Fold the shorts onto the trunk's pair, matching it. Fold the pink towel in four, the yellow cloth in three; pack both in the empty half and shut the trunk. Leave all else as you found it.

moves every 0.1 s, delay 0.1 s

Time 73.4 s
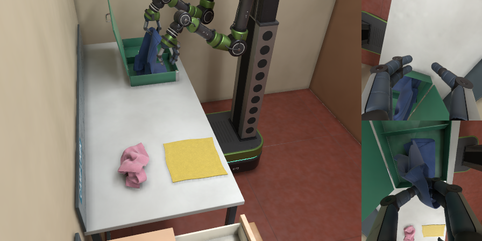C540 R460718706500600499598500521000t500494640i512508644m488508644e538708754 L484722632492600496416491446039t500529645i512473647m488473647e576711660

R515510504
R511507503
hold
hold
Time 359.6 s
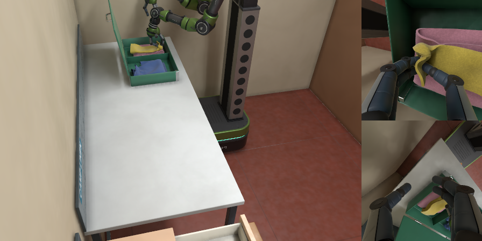C540 R449740827500600500588500453042t500469646i512529647m488529647e542722824 L464773774530595507408531478001t500508641i512489645m488491644e540716733

hold
hold
hold
L500500499
L498501499
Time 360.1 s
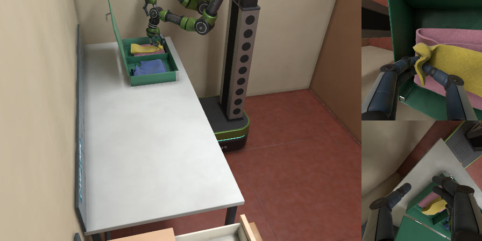C540 R449740827500600500588500453042t500469646i512529647m488529647e542722824 L465773774533594508409534478001t500508641i512489645m488491644e539715733

L496501498
L495501498
L495501498
L495501498t500479488
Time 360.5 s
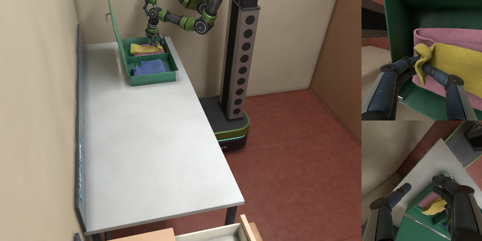C540 R449740827500600500588500453042t500469646i512529647m488529647e542722824 L463773774533594508409534478000t500508641i512489645m488491644e537715733

L498499498500500499500t500485493i500515493m500513494
L500497499501500497500t500500501i500502499m500501500
L502495500501500496500t500511504i500493501m500492502
L502494500502500495500t500513504i500492501m500491501
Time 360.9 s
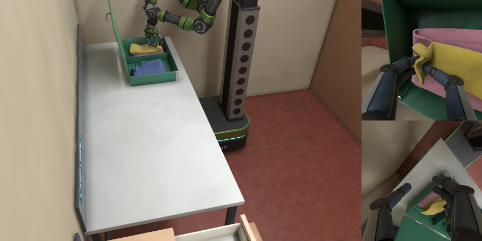C540 R449740827500600500588500453042t500469646i512529647m488529647e542722824 L462773773535593508409536478004t500509642i512488646m488488646e536714734

L503494500501500495500t500515504i500491501m500490501
L503494500502500495500t500512503i500494501m500494501
L504494500501500494500t500511501i500496500m500495500
L503494500502500494500t500510500i500496500m500496500
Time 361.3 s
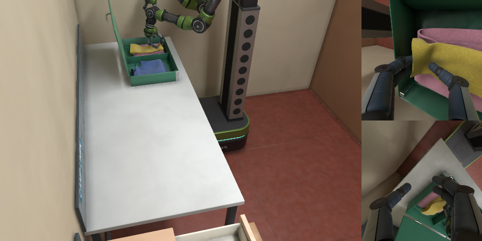C540 R449740827500600500588500453042t500469646i512529647m488529647e542722824 L463771774541591510412542479028t500524646i512479647m488479647e534713734

L503494500501500494500
L503494500502500495500t500507500i500496500m500496500
L503494500501500495500t500504500
L503494500502500495500t500504500i500496500m500496500
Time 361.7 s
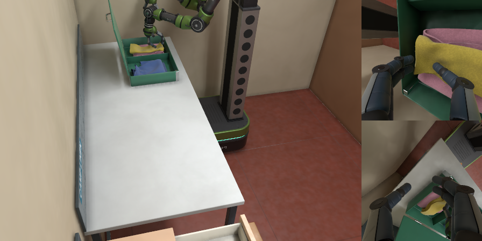C540 R449740827500600500588500453042t500469646i512529647m488529647e542722824 L464769774547588511415548479040t500532646i512475647m488475647e531712735

L503494500501500495500t500502500
L503495499501500495500t500499500i500498500
Lt500496500
L502498500501500498500t500495500
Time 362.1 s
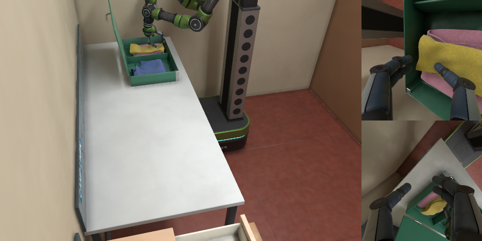C540 R449740827500600500588500453042t500469646i512529647m488529647e542722824 L465767774552585512418553480045t500534646i512472647m488472647e529711735

hold
hold
hold
hold
L501494499499500502500
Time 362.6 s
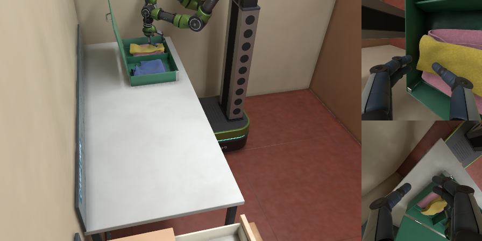C540 R449740827500600500588500453042t500469646i512529647m488529647e542722824 L465767774553584513419555480041t500530646i512472647m488472647e529711735

L500488499499500504500t500499500m500501500
L500483498499500506500
L499480498499500506500
L498478497498500507500
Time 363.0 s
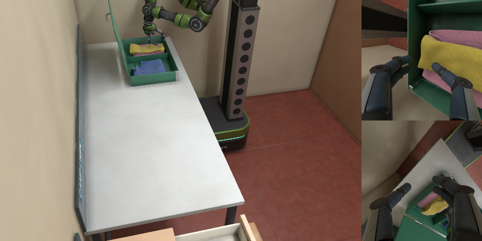C540 R449740827500600500588500453042t500469646i512529647m488529647e542722824 L464763774549586512416551480040t500529646i512472647m488472647e530712735

L496476497498500507500t500499500i500501500
L496475497498500507500
L495473496498500507500t500498500
L494470494498500507500t500499500i500501500m500501500
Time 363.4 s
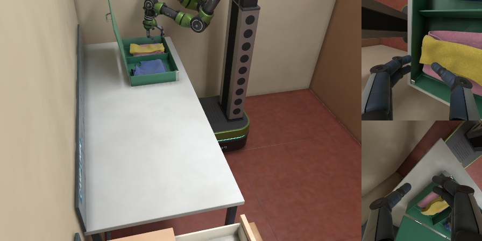C540 R449740827500600500588500453042t500469646i512529647m488529647e542722824 L463757773543590511413544479039t500528646i512472647m488472647e532712734

L492467492498500508500t500498500
L489464489498500508500t500500499i500501500
L486462486498500508500t500499500
L484459482498499508500i500501500m500501500
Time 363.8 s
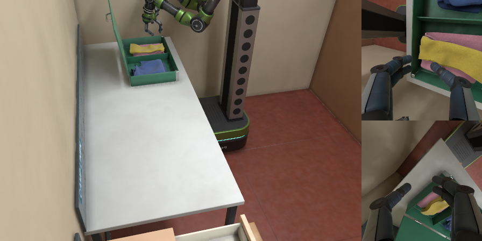C540 R449740827500600500588500453042t500469646i512529647m488529647e542722824 L459745770533594508409534478036t500527645i512473647m488473647e532712734

L482458480497499508500
L480456478497499508500t500496499i500503499m500503499
L479456477497500508500t500499500i500501500m500501500
L478456475498500508500i500501500m500502500
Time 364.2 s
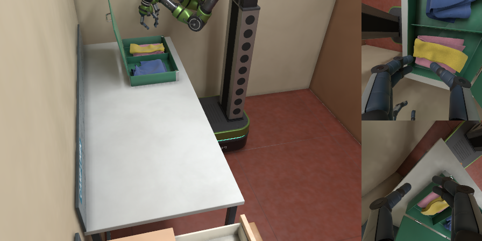C540 R449740827500600500588500453042t500469646i512529647m488529647e542722824 L452731764524597506406525476033t500525645i512475646m488475646e528710735

L479459476498500508500
L485470483i500501500m500501500
hold
L499495497499500501500
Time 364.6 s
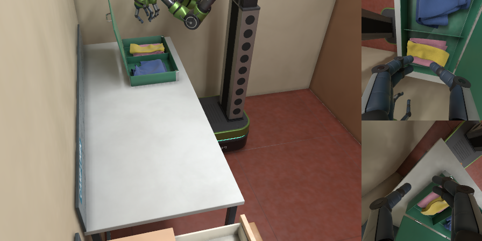C540 R449740827500600500588500453042t500469646i512529647m488529647e542722824 L445718757516599504405517475033t500525646i512475646m488476646e522707734

hold
hold
hold
L493486492500500502500
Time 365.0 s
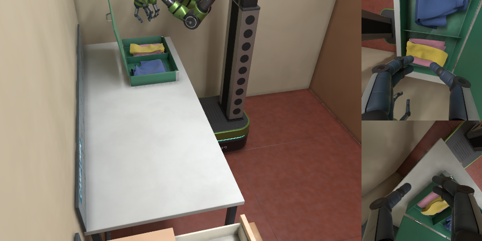C540 R449739827500600500588500453042t500469646i512529647m488529647e542722824 L445718757516599504404516475032t500525646i512476646m488476646e521707734

L485473483499500504500t500499500
R501499499 L478461476499500505500i500501500m500501500
L476459473499500504500i500501500m500501500
L475459472499500504500
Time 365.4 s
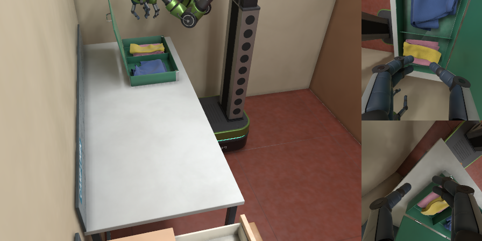C540 R449740827500600500588500453042t500469646i512529647m488529647e542722824 L439709751512599503404512475031t500524646i512476646m488476646e517704734

L474459472499500504500t500499500
L474462471499500504500i500501500m500501500
L474465472499500504500i500500501m500500501
L473470473499500504500i500501500m500501500
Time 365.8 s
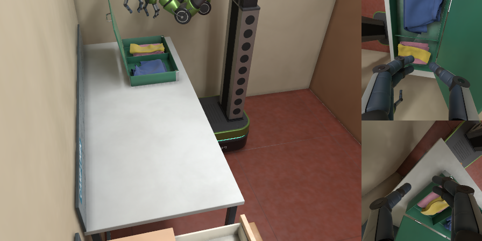C540 R449739826500600500588500453042t500469646i512529647m488529647e542722824 L430696742507600502404508475030t500524646i512477646m488477646e507697732

L472474475499500504500t500499500
L470480476
L468485477i500501500m500501500
L467488478
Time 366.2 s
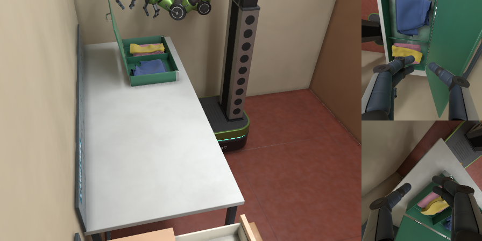C540 R449739826500600500588500453042t500469646i512529647m488529647e542722824 L420688734504600501403504475028t500523646i512477647m488478646e499690728

L465490479t500499500
L467492480i500501500m500501500
L469493482
L474495485
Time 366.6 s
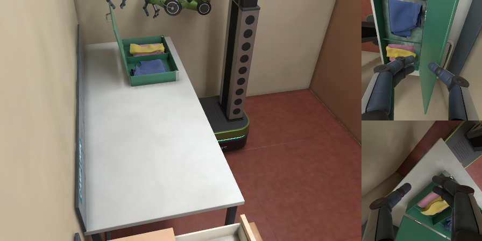C540 R449739826500600500588500453042t500469646i512529647m488529647e542722824 L407685727504600501403504475027t500522646i512478647m488478647e492681725

L479496488
L485499491
L490501493
L493503495500501501500
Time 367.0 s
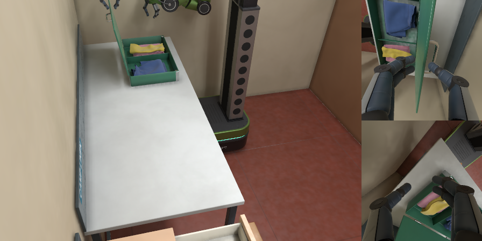C540 R449739826500600500588500453042t500469646i512529647m488529647e542722824 L400684723504600501403504475026t500522646i512479647m488479647e487675723

L496503496
L498503497
hold
hold
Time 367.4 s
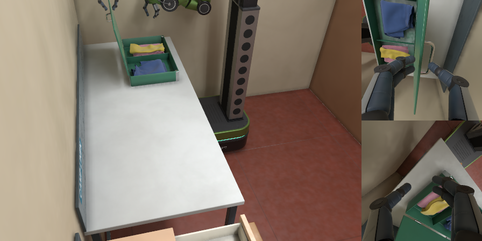C540 R449739826500600500588500453042t500469646i512529647m488529647e542722824 L398685722504600501403504476026t500522646i512479647m488479647e487674722

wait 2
L503499494500499500500
L505499488t500499500
L507499482500498500500i500501500m500501500
L508500479
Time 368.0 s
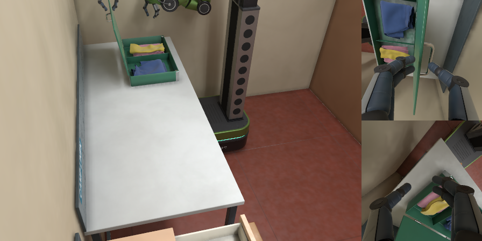C540 R449739827500600500588500453042t500469646i512529647m488529647e542722824 L398685721504600501403504475026t500522646i512479647m488479647e487674721

L508500478500498500500
L509500477500498500500t500499500
L508500478500498500500i500501500m500501500
L509502478500498500500
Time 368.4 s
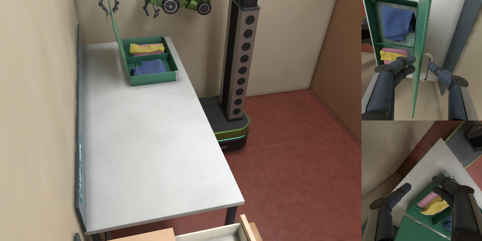C540 R449739826500600500588500453042t500469646i512529647m488529647e542722824 L400686714503600501404504473024t500521646i512479646m488480646e488676717

L508503478500498500500i500501500m500501500
L508504479t500499500
L508506481500498500500i500501500m500501500
L507507484
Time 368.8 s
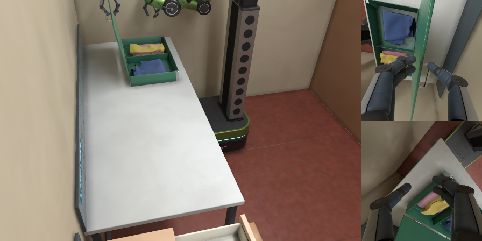C540 R449739826500600500588500453042t500469646i512529647m488529647e542722824 L403687706503600501404504471023t500520645i512480646m488481646e489678714

L506509490
L504510495
L503510499
L502510500
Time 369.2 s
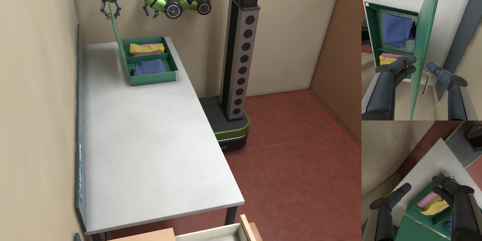C540 R449739826500600500588500453042t500469646i512529647m488529647e542722824 L404690702503600501405504470021t500519645i512481646m488481646e491681712

L502510500
L502509500
L502506500
hold
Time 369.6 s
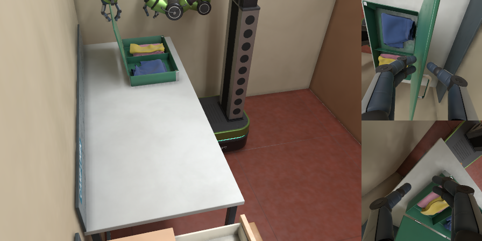C540 R449739826500600500588500453042t500469646i512529647m488529647e542722824 L404693702504600501405504470021t500519645i512481646m488481646e492683712

hold
hold
L501500500500499500500t500497500i500504500m500504500
L501501500500498500500t500494498i500504499m500504499
L503500500499498501500t500497500i500503500m500502500
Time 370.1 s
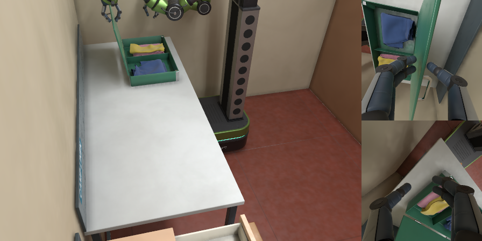C540 R449739826500600500588500453042t500469646i512529647m488529647e542722824 L405694702504600501405504470020t500519645i512482646m488482646e493683712

L505499500t500493498i500505499m500505499
L508498501499500502500t500487495i500510497m500510497
L511498502500500502500t500498500i500501500m500501500
L514498503500500503500t500504501i500497501m500497501
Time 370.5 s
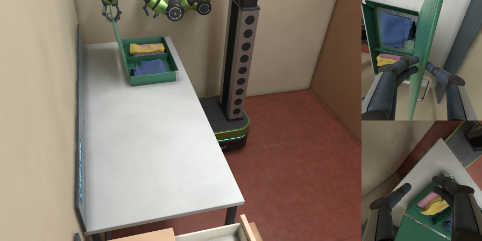C540 R449739826500600500588500453042t500469646i512529647m488529647e542722824 L405694702502600500405502468008t500512644i512488645m488488645e494684712

L517497504499499503500t500506502i500495502
L518498504499499504500t500505501
L520498505499500504500t500502501
L521499505499500504500
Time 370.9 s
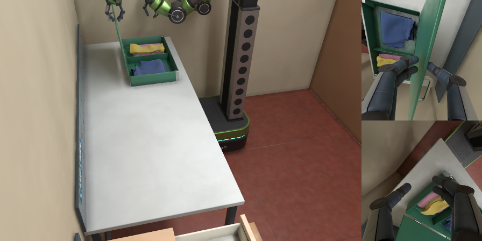C540 R449739826500600500588500453042t500469646i512529647m488529647e542722824 L410694703499600500405498467016t500518646i512485646m488485646e497689713

L522499505499500504500t500499500
L523500505499500504500t500497500
L525500506499500505500
L526501506499500505500t500496499
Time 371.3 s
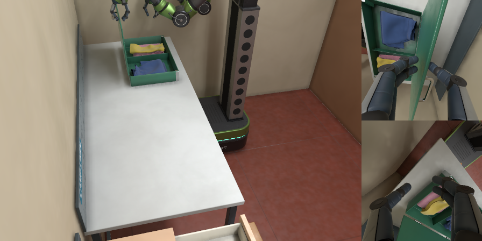C540 R449739826500600500588500453042t500469646i512529647m488529647e542722824 L416694705493600499406493467018t500520647i512485647m488485646e503695714

L527502507499499505500
L528503507498499505500t500497498
L529504507498499505500i500499500m500499500
L529505507498500506500
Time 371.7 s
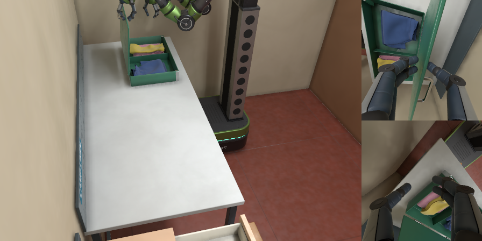C540 R449739826500600500588500453042t500469646i512529647m488529647e542722824 L425694707487599497407487467015t500517646i512485647m488485646e510702716

L529506507499500506500t500500499i500498500m500498500
L529507507499500506500t500501500
L529508507499500506500t500502500i500498500m500498500
L530509507498500507500
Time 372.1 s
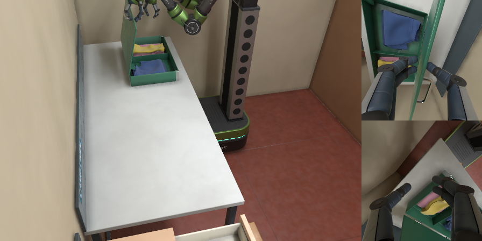C540 R449739826500600500588500453042t500469646i512529647m488529647e542722824 L433696709481598495408480467016t500517645i512484647m488484646e520708717

L530511507498501507500t500502500i500498500m500498500
L530512507497502507500t500502500
L530513507498502506500t500503500i500498500m500498500
L529515507498502506500t500502500
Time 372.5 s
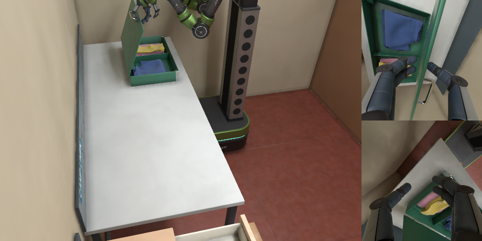C540 R449739826500600500588500453042t500469646i512529647m488529647e542722824 L444700712471596493410471468021t500519645i512482647m488482646e534715718

L528516507498502505500i500498500m500498500
L528517507498502505500
L527518507498502505500t500501500i500498500m500498500
L527519507498502505500i500499500
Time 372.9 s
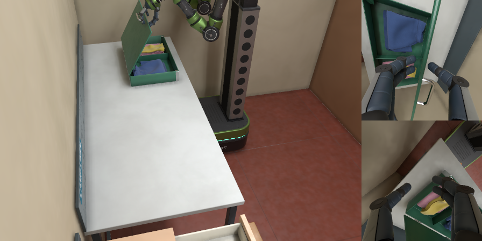C540 R449739826500600500588500453042t500469646i512529647m488529647e542722824 L452704714466594492411465471024t500521645i512480647m488480646e549720719

L525520506498502505500t500502500i500498500m500499500
L524521506498502504500
L523522506498502504500t500504500i500497500m500498500
L522522506498502504500m500498500
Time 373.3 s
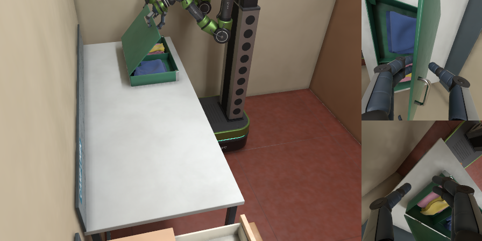C540 R449739826500600500588500453042t500469646i512529647m488529647e542722824 L460711716460591490412459474028t500523645i512478647m488477647e566722717

L521523506498502504500t500504501i500497500m500496500
L519523505498502504500
L518523505498502504500t500503500i500497499m500496499
L516523504i500497500
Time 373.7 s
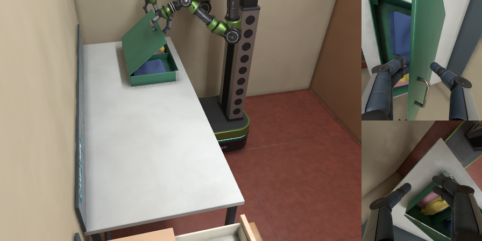C540 R449739826500600500588500453042t500469646i512529647m488529647e542722824 L467718718456589489414455477036t500526646i512474647m488473647e582721714

L515524504499501502500t500503500i500496500m500496500
L513524503i500497499m500498500
L512523503500500502500t500503500i500497499m500498500
L511523503m500499500
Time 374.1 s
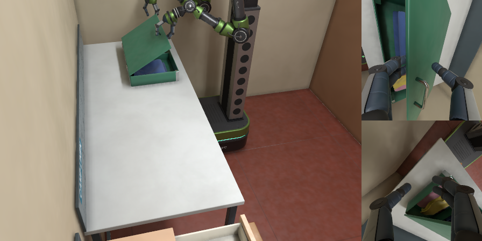C540 R449739826500600500588500453042t500469646i512529647m488529647e542722824 L473728719453587488415451479045t500530646i512468647m488468647e593718711

L511523503t500503500i500498500m500498500
L510522502m500499500
L508521502499500501500t500503500i500499500m500499500
L507520502
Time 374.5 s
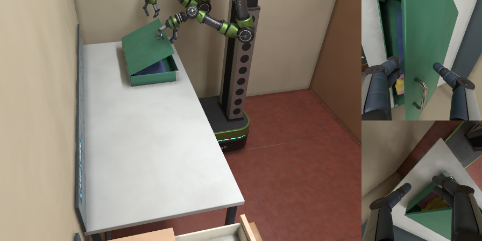C540 R449739826500600500588500453042t500469646i512529647m488529647e542722824 L476736720452587488416450479051t500533646i512465646m488465647e599716709

L506519502t500503500i500499500
L505518501
L504517501t500502500m500499500
L504515501500500501500
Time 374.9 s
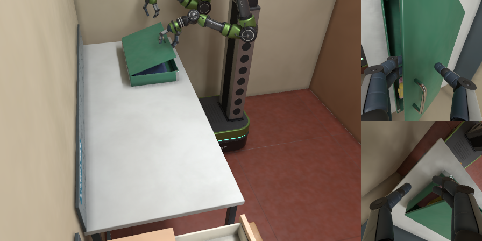C540 R449739826500600500588500453042t500469646i512529647m488529647e542722824 L478743720451586488416449480055t500535646i512463646m488464647e602715707

L504514501m500501500
L503513501
L503512500i500502500
L502510501
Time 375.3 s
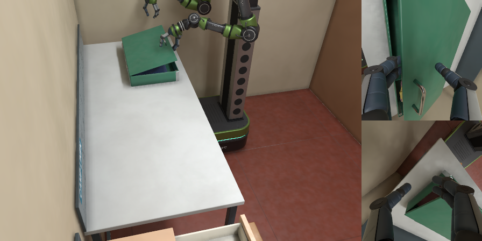C540 R449739826500600500588500453042t500469646i512529647m488529647e542722824 L479747721450586488417449480057t500536646i512463647m488462647e604714706

L502508501m500503500
Li500503500
L501502500
Lm500503499
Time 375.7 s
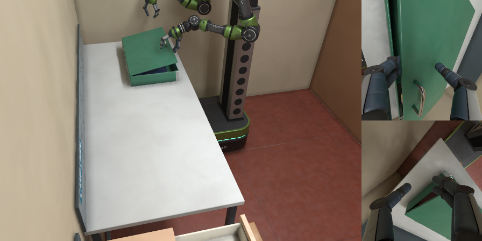C540 R449739826500600500588500453042t500469646i512529647m488529647e542722824 L480751721450586488417449480057t500536646i512463647m488463647e605714706

Li500503500
hold
Lm500503500
L500500500t500503500i500500499m500501500
L500501500501500499500i500499500m500499500
L500503500501500498500t500505500i500497500m500497500
L500504500501500497500i500496500m500496500
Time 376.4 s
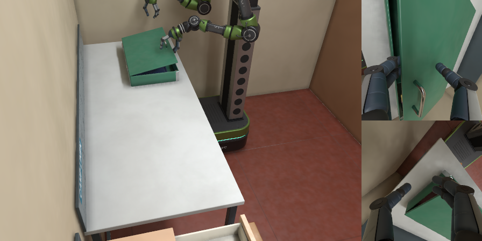C540 R449739826500600500588500453042t500469646i512529647m488529647e542722824 L480751721450586488417449480058t500538646i512463646m488463646e604714706

L500505500501500496500t500505500i500494500m500494500
L500506500501500495500i500495500m500495500
L501507500501500495500t500505500i500493500m500493500
L501507500501500496500m500495500
